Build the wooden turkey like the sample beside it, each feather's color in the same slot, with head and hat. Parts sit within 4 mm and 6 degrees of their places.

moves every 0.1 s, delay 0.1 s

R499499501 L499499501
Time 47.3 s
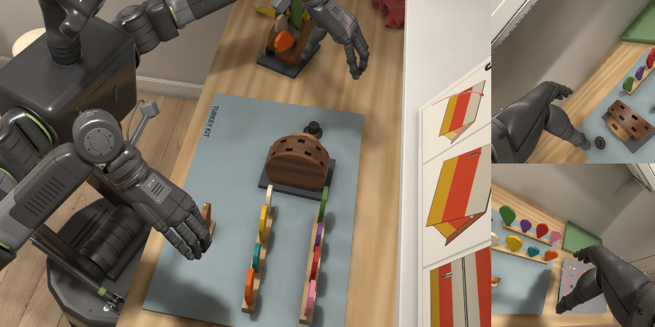C551 R472696372500600500588500452096t515488623i521606624m504606625r487607622l472604602e392682343 L546686465500600500412500548096t515512623i521394624m504394625r487393622l472396602e510680542

B500496503
B499486511
B498473523
B497459535
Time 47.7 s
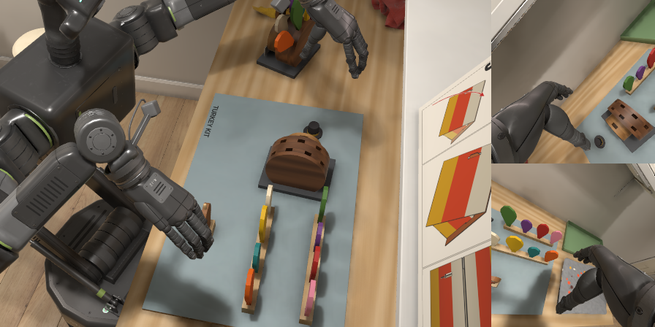C551 R473696371499600500589500455096t515488623i521606624m504606625r487607622l472604602e393682338 L545686467499600499411499545096t515512623i521394624m504394625r487393622l472396602e506680541

B497448543
B498441549
B498438551
B498439551
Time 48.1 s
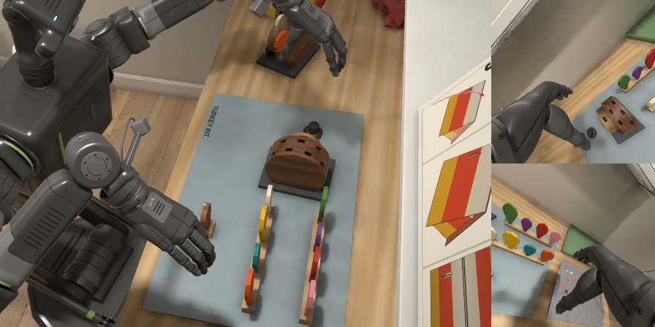C551 R473696362500600500594500465096t515488623i521606624m504606625r487607622l472604602e397683324 L533685465500600500406500535096t515512623i521394624m504394625r487393622l472396602e491680536

B498442549
B498450543
B498459534
B498472523
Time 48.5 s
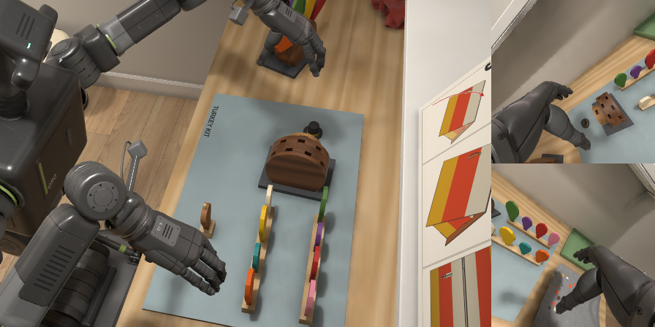C551 R477696353500600500597500478096t515488623i521606624m504606625r487607622l472604602e407682306 L523686463500600500403500522096t515512623i521394624m504394625r487393622l472396602e470680529

B499487511
hold
hold
B500499501
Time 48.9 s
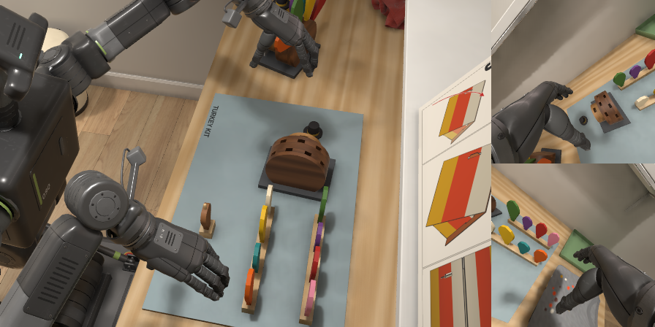C551 R478696352500600500598500480096t515488623i521606624m504606625r487607622l472604602e411682300 L521686463500600500402500520096t515512623i521394624m504394625r487393622l472396602e463680526

Li501500500r500505501
Lm501500500r500528499l501515506
Li502500500m502500500r501560478l505546502
R499499501 Lr502557452l507562477
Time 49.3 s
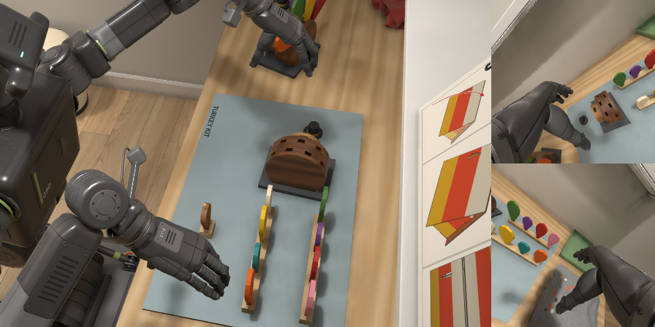C551 R477696351500600500598500481096t515488623i521606624m504606625r487607622l472604602e410682300 L520686463500600500402500519096t515512623i522395624m505394625r486429618l473417609e463680525

Lr504531448l506545453
Lr502506469l503516461
Lr500500489l500500480
Ll501500496
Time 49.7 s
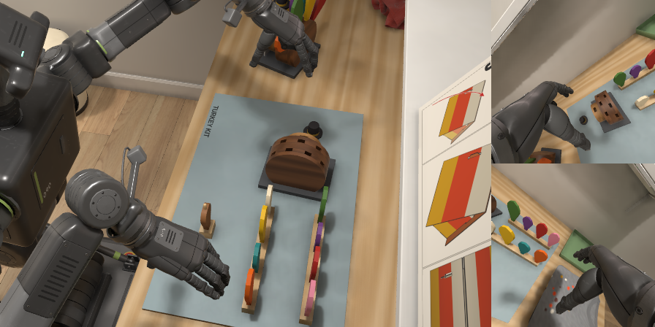C551 R478696352500600500598500481096t515488623i521606624m504606625r487607622l472604602e410682300 L521686463500600500402500519096t515512623i523394624m506394625r490460567l478461563e463680525

R498499496 L501499497500501500500t500496501i500507501m500504500l501500497
R496499485 L508499490500504500500t500490501i500508501m500510500
R494499473 L513498483500508500500t500492501i501507500m500511500
R492499461 L515495481500513499500t500494500i501505500m500505500
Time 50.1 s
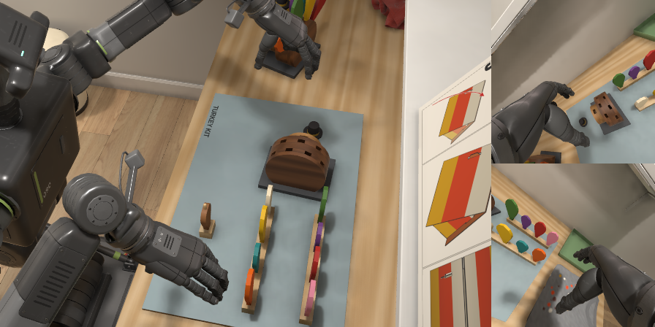C551 R476696346500600500598500481096t515488623i521606624m504606625r487607622l472604602e407684298 L524686460499600500403499525086t515504624i523403625m506403625r490460566l479461560e465680522

R491499459 L513493482500517499500t500497500i500502500
R492499467 L513494483500520500500t500490501i500505501m500504500r500500498l500500498
R494499479 L512498485500520500500t500499500i500501500m500502500r500499500l500500499
R497499491 L511506488500520500500r500500501
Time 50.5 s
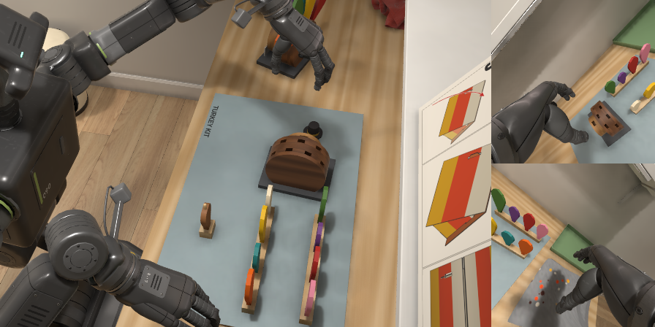C551 R474696333500600500598500481096t515488623i521606624m504606625r487607622l472604602e398688294 L529684452499600501413499549075t515497625i524407626m506407625r490460565l479461559e469680515

L508513492499520499500r500500501l500500501
L505519495499521500500i500499500
L503521497500520500500
L501521498500520500500
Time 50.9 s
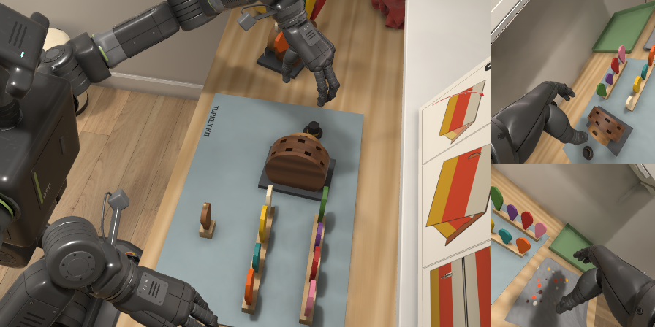C551 R474696332500600500598500481096t515488623i521606624m504606625r487607622l472604602e398689294 L532691449499600500430499572079t515500624i524406625m506406625r490460566l478461560e472685514

L500521498500520499500e503513501
L500521500500520500500e502512501
Re499498500 L500522500500520500500
L500521500499520500500
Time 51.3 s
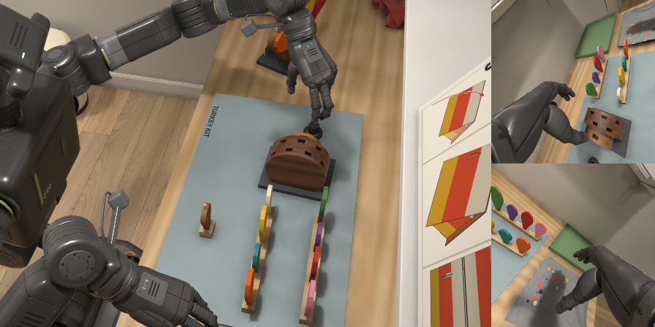C551 R474696332500600500598500481096t515488623i521606624m504606625r487607622l472604602e398689294 L533699449500600501450499586079t515500624i524406625m506406625r490460566l478461560e472689514

L499521500499520500500
L499523500500520500500
L500522500500520500500
L500521500500520500500
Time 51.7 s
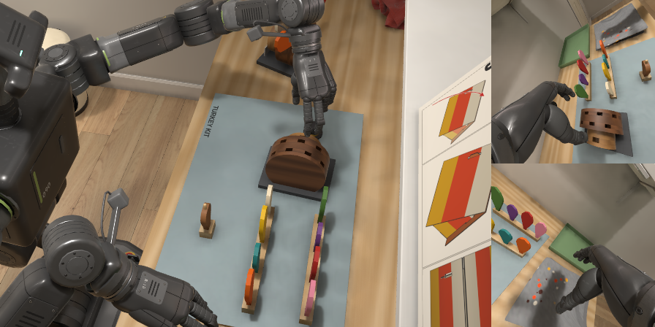C551 R474696332500600500598500481096t515488623i521606624m504606625r487607622l472604602e397688294 L533708448500600500476500597079t515500624i524406625m506406625r490460566l478461560e474694512

L499521500500520500500
L499521500500521500500
L499521501500520500500
L499519501500519500500
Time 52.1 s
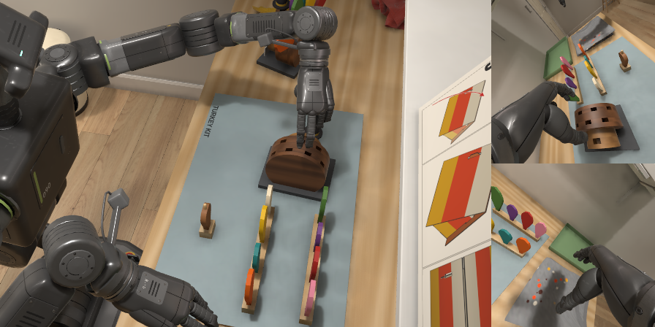C551 R474696332500600500598500481096t515488623i521606624m504606625r487607622l472604602e397688294 L533718448500600500508500600079t515500624i524406625m506406625r490460566l478461560e477699506

L499519501500516500500
L499519501500512500500
L499516501500508499500
L499509501
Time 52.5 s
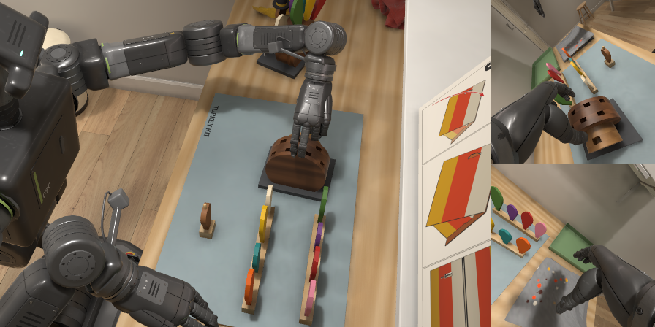C551 R474696332500600500598500481096t515488623i521606624m504606625r487607622l472604602e397688294 L533726448500600500525500597079t515500624i524406625m506406625r490460566l478461560e478702503

L499502501500501500500
hold
hold
hold
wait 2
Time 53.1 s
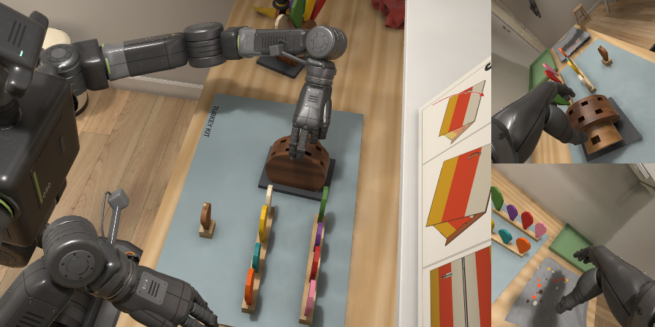C551 R474696332500600500598500481096t515488623i521606624m504606625r487607622l472604602e397688294 L533727448500600500527500596079t515500624i524406625m506406625r490460566l478461560e478703502

R498498501 L499498501
R498497502 L498497501
hold
hold
hold
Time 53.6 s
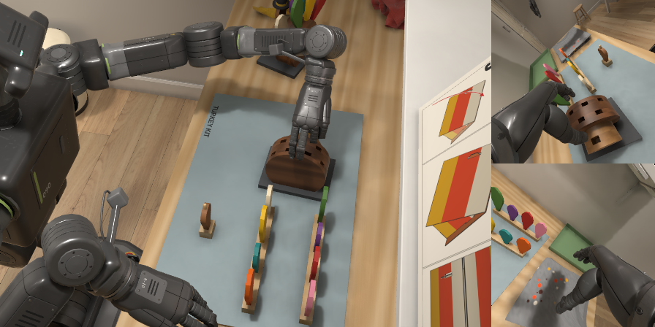C551 R473696332500600500598500481096t515488623i521606624m504606625r487607622l472604602e397688294 L533727448500600500527500596079t515500624i524406625m506406625r490460566l478461560e478703502

L499506501
L499514501
L498519501
L498519500
L498516500
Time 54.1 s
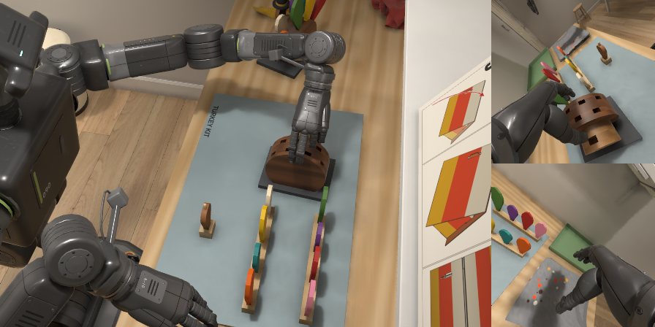C551 R473696332500600500598500481096t515488623i521606624m504606625r487607622l472604602e397688294 L533731448500600500527500596079t515500624i524406625m506406625r490460566l478461560e478706503

L498513500
L499507500
L499503501501500500500
hold
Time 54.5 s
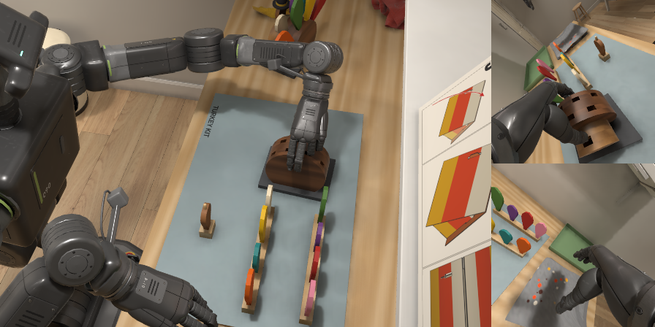C551 R473696332500600500598500481096t515488623i521606624m504606625r487607622l472604602e397688294 L533737448500600500527500596079t515500624i524406625m506406625r490460566l478461560e477709505

hold
hold
Lt500495500i500505500m500505500
hold
Lt500495500i500505500m500505500
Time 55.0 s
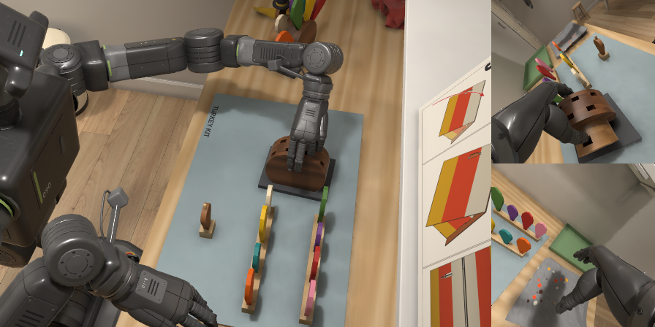C551 R473696332500600500598500481096t515488623i521606624m504606625r487607622l472604602e397688294 L533737448500600501527499596074t515498624i524409625m506409625r490460566l478461560e477709504

Lt500498500i500505500m501505500
L499499500t499500500i500505500m501505500
L499499500i500505500m500505500
Li500505500m500505500
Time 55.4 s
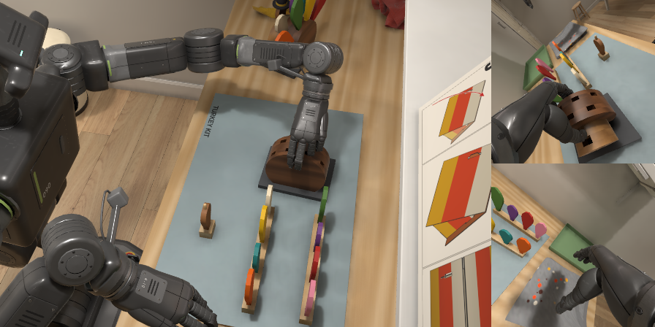C551 R473696332500600500598500481096t515488623i521606624m504606625r487607622l472604602e397688294 L533737448500600501527499596067t515496624i524414625m507414625r490460566l478461560e477709504

Li500505500m499500500
R499499501 Lt501491500i500503500m500503499l500500499
Lt502476499i499510499m500510498r500500497l501499498
Lt503463494i498517498m500517496l501500497
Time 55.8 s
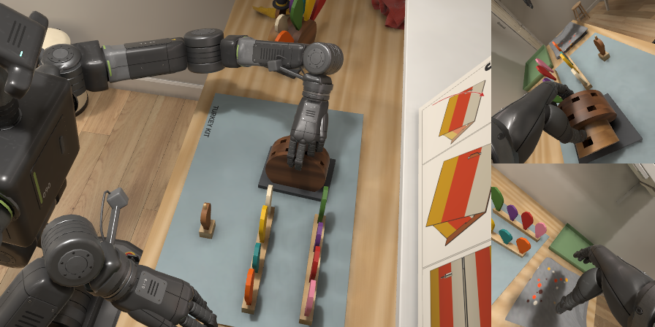C551 R473696332500600500598500481096t515488623i521606624m504606625r487607622l472604602e397688294 L533737448500600501527499596064t515495624i524417625m506416625r490460566l478461560e477709504

Lt502465493i498519498m499518496r500500497l501499497
Lt502464490i498524496m499523494r500500497
L499500502499500500500r500500497l500500498
Lr500500497l500500498
Lt503464491r500500497l500500498
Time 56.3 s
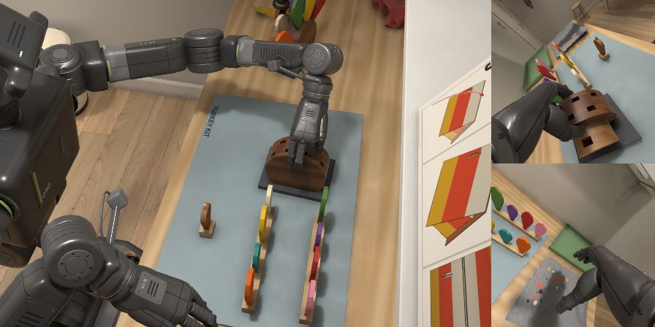C551 R473696332500600500598500481096t515488623i521606624m504606625r487607622l472604602e397688294 L532737448500600501527499596054t515487624i524418626m506418625r490460561l479460555e477709504

hold
L500499503r500499498l500499498
L500497504
L500495504
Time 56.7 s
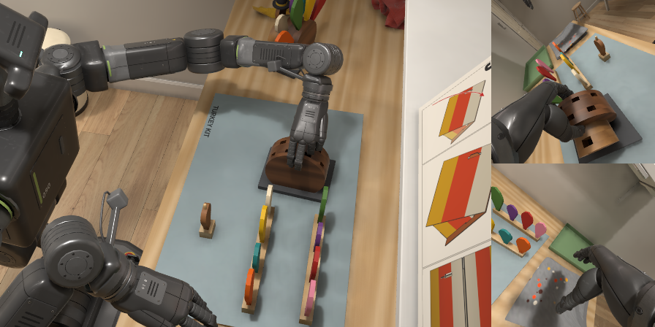C551 R473696332500600500598500481096t515488623i521606624m504606625r487607622l472604602e397688294 L532737447500600501527499596054t515487624i524418626m506418625r490459558l478459552e477709504

L497495505500496500500r500499498l500499499e498497509
L494495505500491500500
L491495506500487500500
L488495505499485499500r499498499l500500499
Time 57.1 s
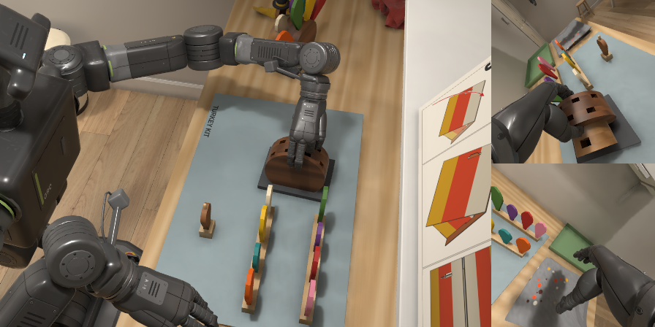C551 R474696332500600500598500481096t515488623i521606624m504606625r487607622l472604602e398688294 L531737448500600501518499598054t510487624i524419626m506418625r490458556l478458551e476709509

L486495505499484499500t509463491i498522496
L484495504500483500500t512462491i498520496
L484496504500483500500t516462491m499523494
L485496503499483500500t518461490
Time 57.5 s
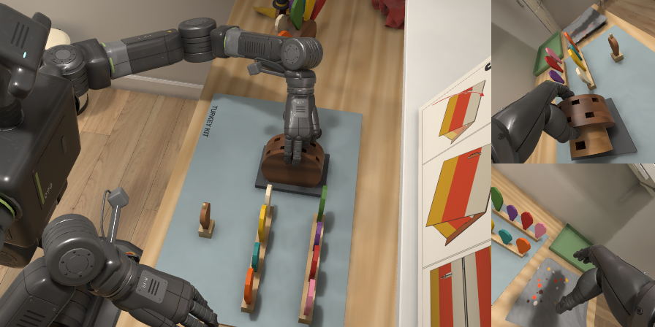C551 R474696333500600500598500481096t515488623i521606624m504606625r487607622l472604602e398688294 L527737451500600501495499600053t507490624i523422625m506420625r490457556l478458551e471711520

L484496500499483500500
L483495498499483501500t516459490i499516497m500518495
L483495497499483500500
L484496497499484500500e489496516
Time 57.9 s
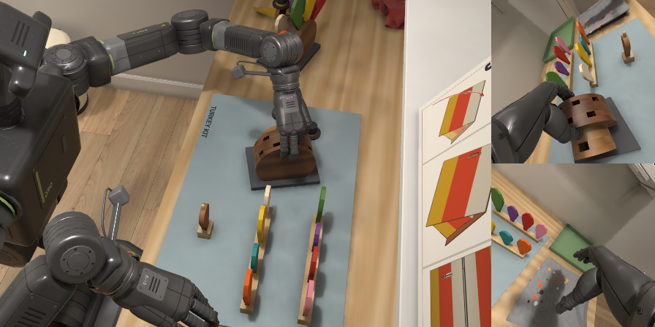C551 R474696333500600500598500481096t515488623i521606624m504606625r487607622l472604602e398688294 L523737453500600501475499597054t510491624i523423625m506421625r490457556l478458551e467712526

L484496498499484500500
L484496498499483500500t515458490m499517495
L484495498498483500500
L484495498498483500500
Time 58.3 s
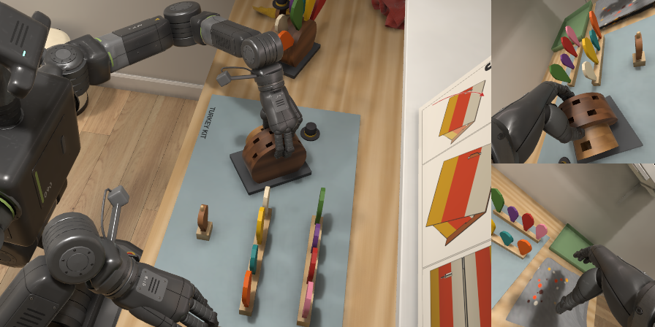C551 R474696333500600500598500481096t515488623i521606624m504606625r487607622l472604602e398688294 L517737454500600501452499588054t513491624i524423625m506422625r490457556l478458551e462711534

L485494499499483500500
L485495500499483500500t513456489
L484495502499483500500
L484495502499482499500t515459489i498517496m499519494
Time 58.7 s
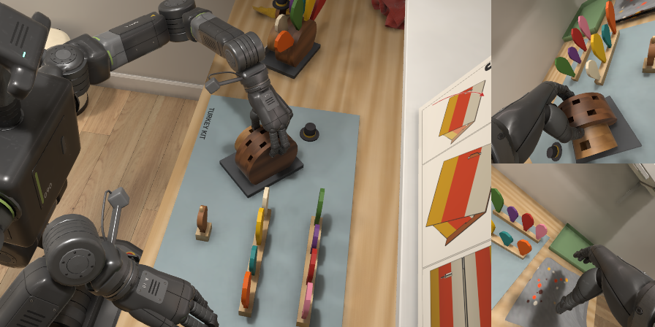C551 R474696332500600500598500481096t515488623i521606624m504606625r487607622l472604602e398688294 L513737455500600501434499575054t514489625i524421626m506420626r490457556l478458551e458710538

L485495502500482499500
L484496502499482500500t514460489i497520496m499521494
L483496502499482500500
L483496503499483500500
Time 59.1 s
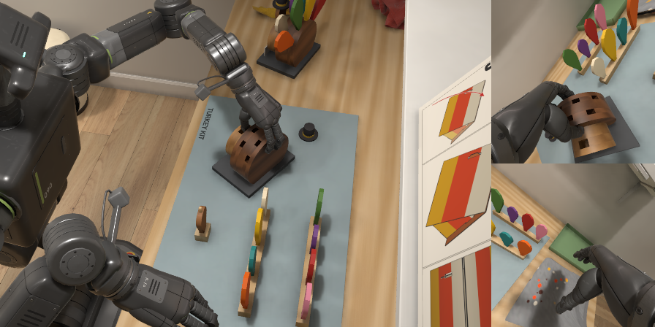C551 R474696332500600500598500481096t515488623i521606624m504606625r487607622l472604602e398688294 L508736457500600500419500558054t513488624i523420625m506418626r490457556l478458551e456709540

L485496502500486500500
L489497500499490500500
L494496498499494500500
L496498498
